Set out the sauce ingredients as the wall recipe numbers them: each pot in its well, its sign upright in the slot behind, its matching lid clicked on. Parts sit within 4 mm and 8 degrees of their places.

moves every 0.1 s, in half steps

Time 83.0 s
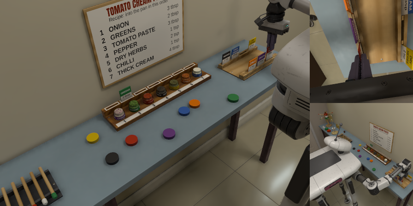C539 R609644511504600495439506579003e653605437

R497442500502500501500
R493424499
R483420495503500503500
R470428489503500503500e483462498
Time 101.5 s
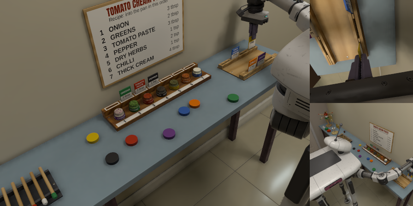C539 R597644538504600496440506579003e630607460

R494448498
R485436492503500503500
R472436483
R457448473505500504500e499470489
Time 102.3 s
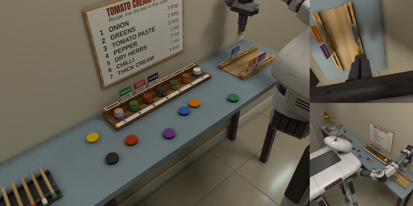C539 R577628526499600502439498580003e629598456

R407506442505500507500e505500497
R407508442506500508500e500498500
R407508442507500507500e496496502
R407508442508500507500e488496505
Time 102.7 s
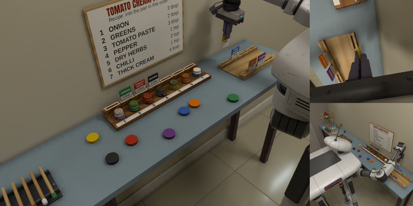C539 R557630514495600507440491579003e630597456

R406506444506498508500e482494508
R407506445506498508500e478492510
R409506443508500507500
R407508442508500507500e466506523
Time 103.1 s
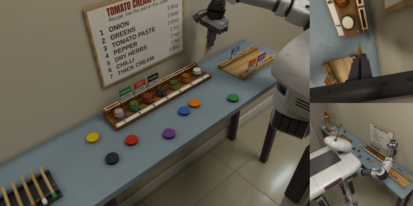C539 R538631502491599512440485579003e625596458

R409506443508500507500e457516531
R409506443506500505500
R409506443506500505500
R407508442506500505500e439504526
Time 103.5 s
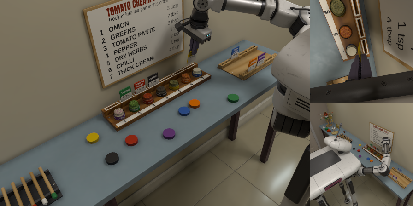C539 R519633490487598517441479578003e615597464

R407508442506500505500e434514530
R409508443506500505500
R414510446505500504500
R426514451
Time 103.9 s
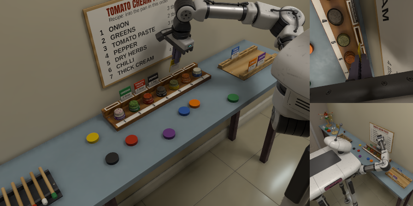C539 R502634479485597520441475577003e600598469

R448518465
R469518481
R487512491
hold
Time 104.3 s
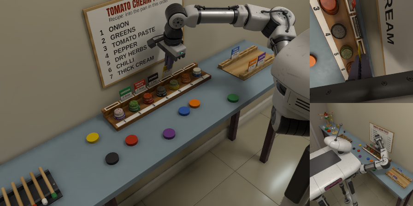C539 R494638474484597520441474577003e593598470

R500500500
hold
hold
R500510503
R498518506
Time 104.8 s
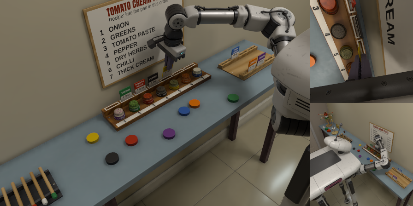C539 R494639474484597520441474577003e593598470

R495522506
R495518506e499502502
R495514506
R495510506
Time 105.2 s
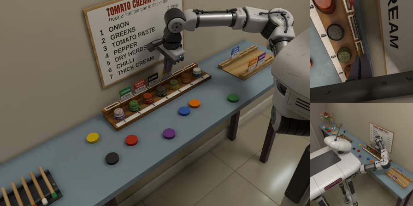C539 R493642475484597520441474577003e592599471

R495512506
R498512506
R499508504
hold
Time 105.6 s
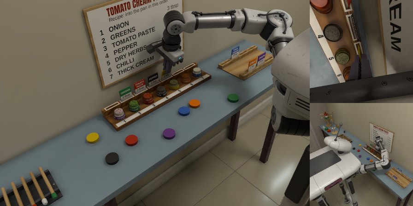C539 R493644477484597520441474577003e592601471

hold
hold
R500500500500500500524
hold
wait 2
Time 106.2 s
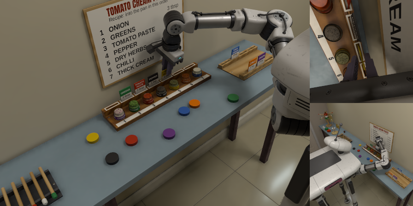C539 R493644477484597520441474577025e592601471

hold
hold
R500490497
R504472493
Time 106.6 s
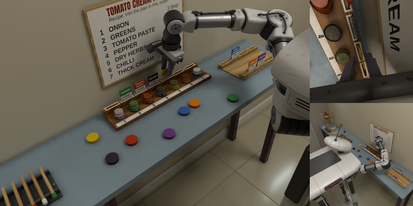C539 R493643476484597520441474577027e592600471

R520462496
R543468503497500497500
R570480511494500495500e557498489
R595492517492500493500e580506485
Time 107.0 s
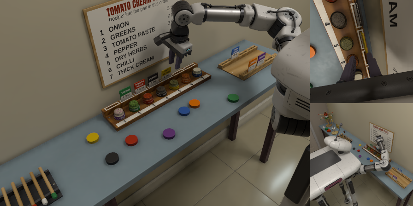C539 R503637477486597518441478577027e598599469

R609498519490500494500e591514482
R613502520488500492500e591520479
R613504520489500491500e586520475
R615504518489500491500e582520471
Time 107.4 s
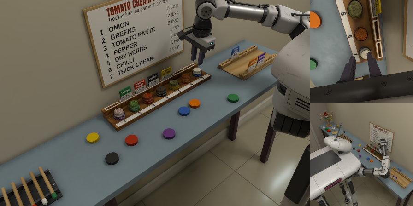C539 R527638481491599510440486579027e617602465

R615504518488500489500e577520467
R615504518488500489500e574514461
R612504518488500489500e572490449
R612502518489500491500e567484445
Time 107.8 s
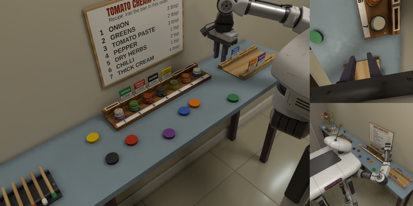C539 R551638485498600502439497579027e633604456

R613504520489500491500e562494448
R613504520489500491500e556486443
R609506519491500492500e550486443
R603508516494500495500e545502452
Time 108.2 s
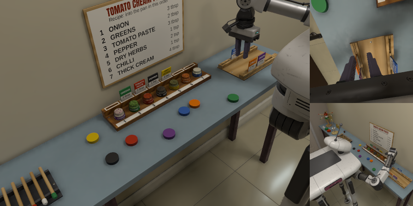C539 R574639489503600496439505579027e645602445

R583514515e536514465
R555518511499500499500e524506473
R527514505e510492482
hold
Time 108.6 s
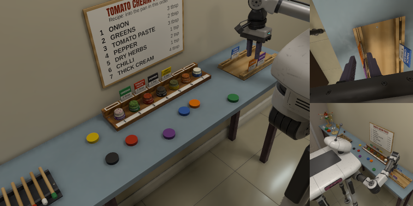C539 R584642491503600494439507579027e651603438

hold
hold
R500522500
R500540500500500500473
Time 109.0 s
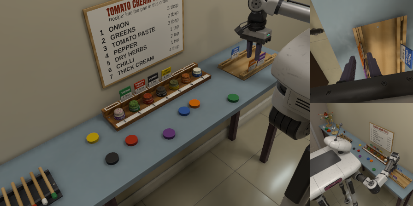C539 R584645491504600494439507579027e651603438

R500536500
R500516500
R500504500
hold
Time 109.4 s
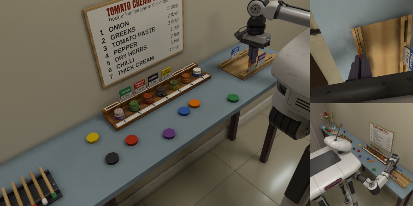C539 R584648491504600494439507579003e652606438

hold
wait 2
R500490500500500500508
R500480500
R499470502
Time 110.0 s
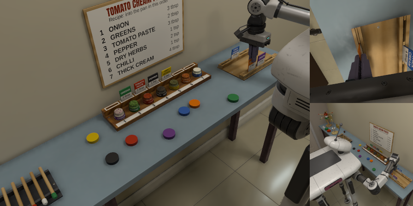C539 R584647491504600494439507579003e652605438

R496464502
R479458500503500500500e486472504
R457458497506500502500e478470510
R427468495509500505500e470474522
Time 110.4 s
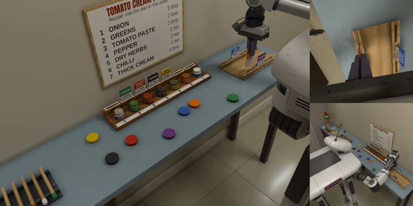C539 R580638491503600496439505579003e649600440

R403480492509500508500e462482534
R389490490511500509500e456482538
R386496490512500511500e453486538
R388498491513500512500e450486539
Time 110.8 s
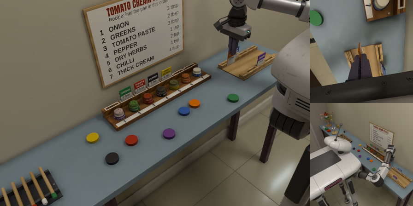C539 R561636489498600503439497579003e640596447

R388498491514500512500e446504549
R387498489514500512500e440520556
R386500490512500511500e435510549
R388498491512500511500e426508547
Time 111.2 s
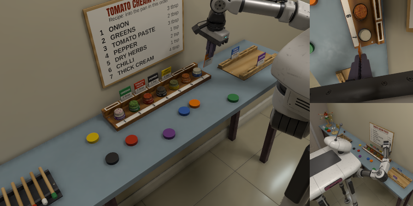C539 R534635487490599513440483578003e627597458

R390498491511500509500e421514547
R394504490509500508500e420510542
R404508490508500507500
R432510493
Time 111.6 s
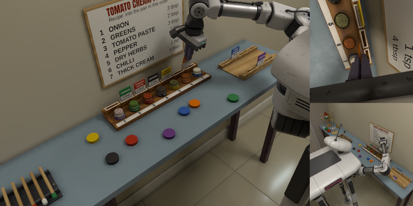C539 R513636485485597519441475577003e610598466

R461514495
R484510500
hold
hold
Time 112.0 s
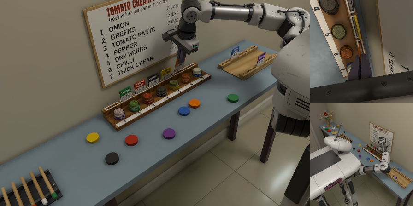C539 R507638484484597520441474577003e606599468

hold
R499510502
R497520503
R496522505
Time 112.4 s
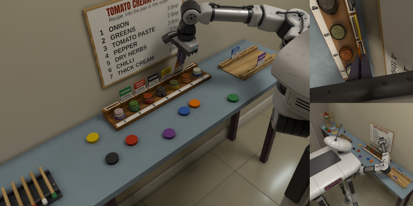C539 R507640485484597520441474577003e606600468

R496518507
R496514507
R495512506
R495510506
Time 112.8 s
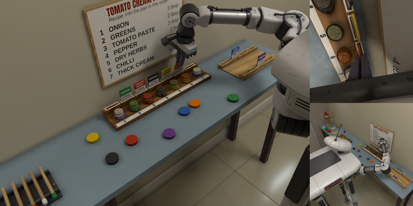C539 R506643486484597520441474577003e605602469

R495512506
hold
R499504502
hold
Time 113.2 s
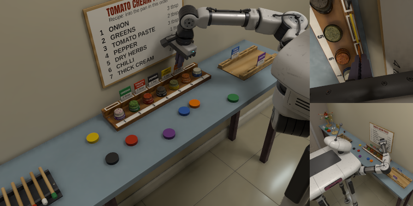C539 R506644487484597520441474577003e605603469

hold
R500500500501500498524
hold
R500500500500500500500
hold
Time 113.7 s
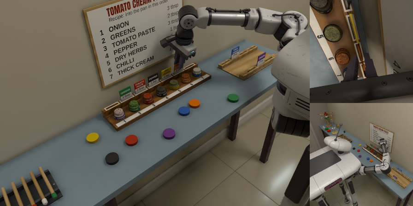C539 R506644487484597520441474577023e605602469

hold
hold
R503490497e502488494
R505472494
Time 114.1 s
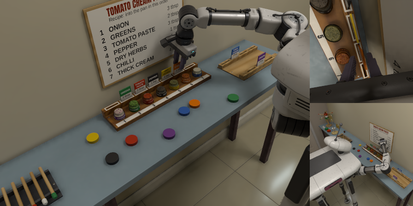C539 R506644487484597520441474577027e605602469

R517462499
R535468512497500497500
R558482528494500495500
R578492539490500494500e549508487
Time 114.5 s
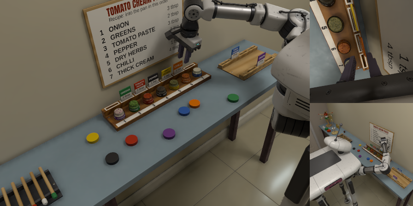C539 R513638489486597518441477577027e609600467

R592498547488500492500e554510484
R597502548488500489500e551514484
R597506548488500489500e542514486
R595506546486500488500e537510485
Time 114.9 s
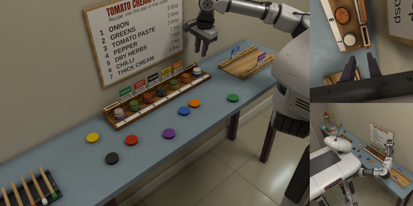C539 R532638499492599510440487579027e620603464

R597504548487500488500e533510487
R597504548488500489500e530508487
R597504548488500489500e528506487
R595504546488500489500e521504489
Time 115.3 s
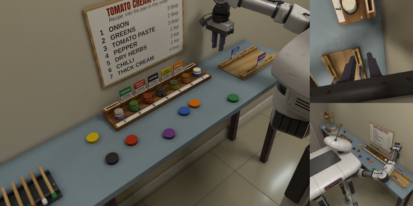C539 R552639509499600501439499579027e627605461

R591508545489500491500e518494486
R585510543492500493500e517480480
R569512534e516486485
R544514523e512500492
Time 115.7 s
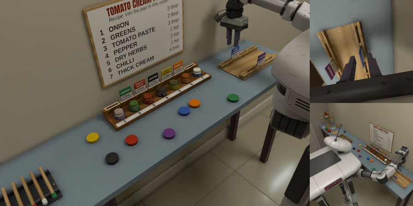C539 R570640517503600495439506579027e630603458

R521516513e507506498
hold
hold
hold
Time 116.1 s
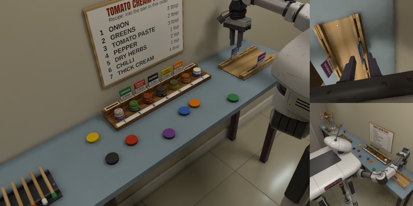C539 R572642519504600495439506579027e631604457

R498520499
R501538498500500500473
R501534498
R500516500
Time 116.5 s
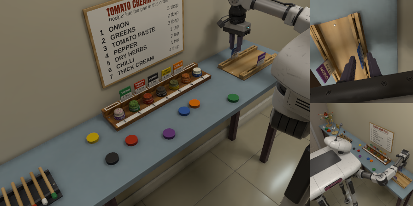C539 R573648519504600495439506579027e633606458

hold
R500502500
hold
hold
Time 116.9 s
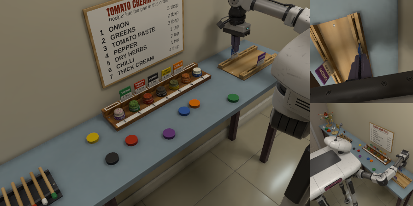C539 R572648519504600495439506579003e633607458

hold
hold
R500490500500500500508
R499480502
R499468502
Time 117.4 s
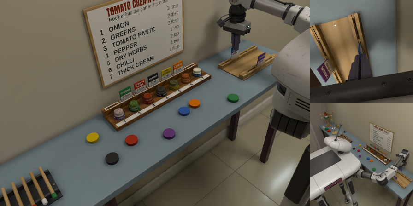C539 R572646519504600495439506579003e632606458

R496464499
R475466489503500503500e491478498
R450470478507500504500
R423478464512500508500
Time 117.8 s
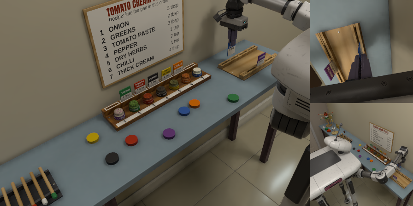C539 R565639516502600499439502579003e630602457

R404484455515500513500e490490502
R395490453517500515500e489490504
R394490451516500515500e483490507
R395492450517500515500e478490510
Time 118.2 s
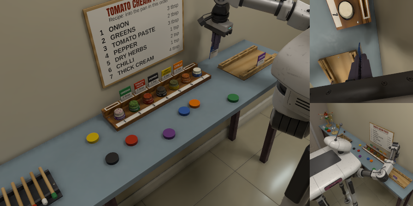C539 R544637506492599510440487579003e628600458

R395492450517500515500e471488512
R401494452515500513500e465506522
R409500458512500511500e457520531
R434508469e465518525
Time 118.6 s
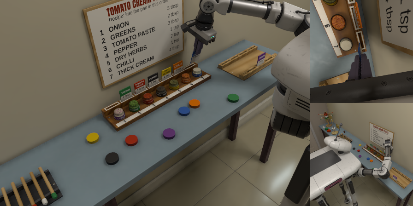C539 R524636496484597520441475577003e620600463

R461512481
R483508493
R494504498
hold
hold
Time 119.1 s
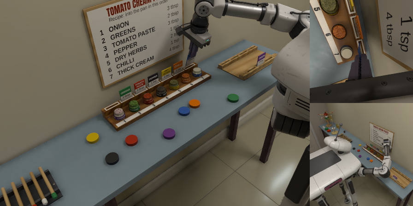C539 R520637494484597520441474577003e617601465

R500510503
R499520504
R498524506
R495518506
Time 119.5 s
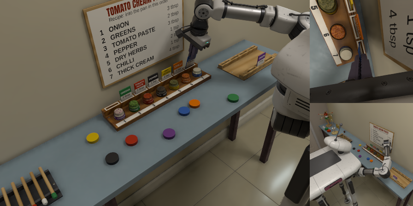C539 R520641495484597520441475577003e617603465

R495512506
R495510506
R496512507
R496514507502500501500
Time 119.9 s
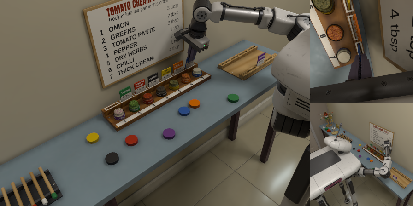C539 R519643496484597520441475577003e616604466

hold
hold
hold
R500500500500500500524
hold
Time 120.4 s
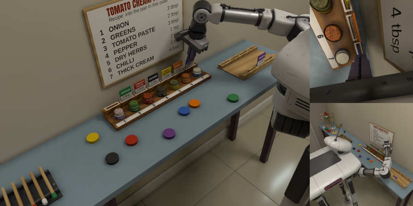C539 R519644497484597520441474577003e616605466

hold
hold
hold
hold
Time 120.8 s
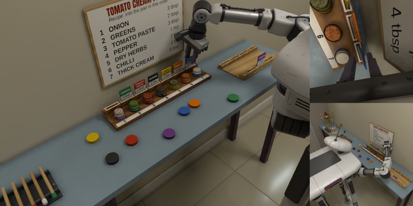C539 R519644497484597520441474577027e616605466

R503490497
R504472493
R518462495498500499500
R541468499497500497500e526484483
